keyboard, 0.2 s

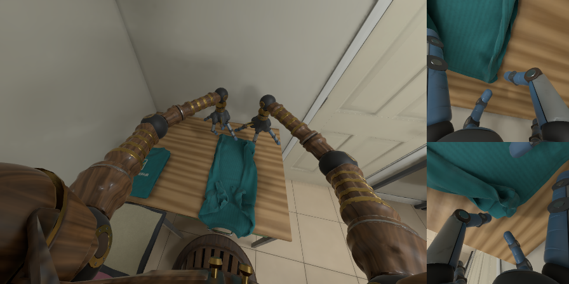R 289 721 656, 0 100 0, 43 0 90, 46, tips 0 -33 178, 143 0 160, 0 33 179, -146 0 158. L 43 723 731, 0 100 0, -68 0 -74, 46, tips 0 32 179, 144 0 160, 0 -33 179, -146 0 158. Base. Head 11 49. Camera 1596, 0 76 65, 100 0 0

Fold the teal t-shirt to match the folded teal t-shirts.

R> a2 f3 w1 e8 L> d3 f3 w1 q4 x1
